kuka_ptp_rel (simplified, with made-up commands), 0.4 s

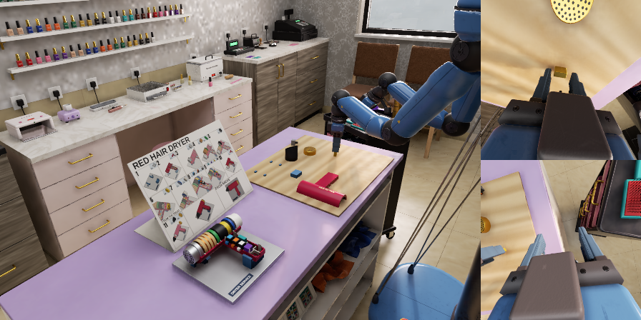R joints 5 2 118 0 -90 0, 533 -256 119, 50 -5 -87, -9 -100 0, 68. L joints -29 28 74 0 -102 48, 535 -38 49, 0 0 -100, 33 -95 0, 38. Torso joints 722. Base. Camera -39 1313 730, 57 -68 -46, -78 -63 -4

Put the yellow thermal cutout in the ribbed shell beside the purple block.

L: PTP_REL {A1 0.00, A2 -0.04, A3 -1.09, A4 0.00, A5 1.12, A6 0.00}
